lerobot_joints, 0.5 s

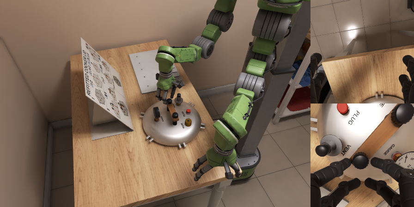R joints -39 16 29 71 112 158 103, 455 105 896, 0 -1 -100, 67 74 -1, 31, tips 18 -25 146, 18 22 146, -18 11 143, -18 -11 143. L joints 52 -7 77 42 121 146 -116, 356 552 938, 0 -1 -100, 100 -8 0, 126, tips 18 74 147, 18 -74 147, -18 -74 147, -18 74 147. Torso joints 716. Base. Camera 613 937 1730, -8 -69 -72, -99 15 -3
{"right_j1.pos": -38.9, "right_j2.pos": 16.1, "right_j3.pos": 28.6, "right_j4.pos": 71.3, "right_j5.pos": 111.6, "right_j6.pos": 157.5, "right_j7.pos": 102.9, "right_grip.pos": 25, "right_thumb_x.pos": 18.4, "right_thumb_y.pos": -25.2, "right_thumb_z.pos": 146.0, "right_index_x.pos": 18.4, "right_index_y.pos": 21.7, "right_index_z.pos": 146.2, "right_middle_x.pos": -18.4, "right_middle_y.pos": 11.1, "right_middle_z.pos": 142.6, "right_ring_x.pos": -18.4, "right_ring_y.pos": -10.8, "right_ring_z.pos": 142.7, "left_j1.pos": 52.3, "left_j2.pos": -6.5, "left_j3.pos": 76.5, "left_j4.pos": 41.7, "left_j5.pos": 121.5, "left_j6.pos": 146.1, "left_j7.pos": -115.7, "left_grip.pos": 100, "left_thumb_x.pos": 18.4, "left_thumb_y.pos": 74.0, "left_thumb_z.pos": 146.6, "left_index_x.pos": 18.4, "left_index_y.pos": -74.1, "left_index_z.pos": 146.5, "left_middle_x.pos": -18.4, "left_middle_y.pos": -74.1, "left_middle_z.pos": 146.5, "left_ring_x.pos": -18.4, "left_ring_y.pos": 74.1, "left_ring_z.pos": 146.5, "t1.pos": 716.3, "forward.pos": 0.0, "left.pos": 0.0, "turn_left.pos": 0.0}

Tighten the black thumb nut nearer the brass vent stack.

{"right_j1.pos": -40.4, "right_j2.pos": 15.0, "right_j3.pos": 37.0, "right_j4.pos": 60.8, "right_j5.pos": 119.4, "right_j6.pos": 148.4, "right_j7.pos": 47.3, "right_grip.pos": 25, "right_thumb_x.pos": 18.4, "right_thumb_y.pos": -23.2, "right_thumb_z.pos": 146.0, "right_index_x.pos": 18.4, "right_index_y.pos": 23.7, "right_index_z.pos": 146.7, "right_middle_x.pos": -18.4, "right_middle_y.pos": 23.6, "right_middle_z.pos": 146.2, "right_ring_x.pos": -18.4, "right_ring_y.pos": -23.3, "right_ring_z.pos": 146.2, "left_j1.pos": 52.3, "left_j2.pos": -6.5, "left_j3.pos": 76.6, "left_j4.pos": 41.6, "left_j5.pos": 121.5, "left_j6.pos": 146.2, "left_j7.pos": -115.7, "left_grip.pos": 100, "left_thumb_x.pos": 18.4, "left_thumb_y.pos": 74.0, "left_thumb_z.pos": 146.6, "left_index_x.pos": 18.4, "left_index_y.pos": -74.1, "left_index_z.pos": 146.5, "left_middle_x.pos": -18.4, "left_middle_y.pos": -74.1, "left_middle_z.pos": 146.5, "left_ring_x.pos": -18.4, "left_ring_y.pos": 74.1, "left_ring_z.pos": 146.5, "t1.pos": 716.3, "forward.pos": 0.0, "left.pos": -0.1, "turn_left.pos": 0.0}
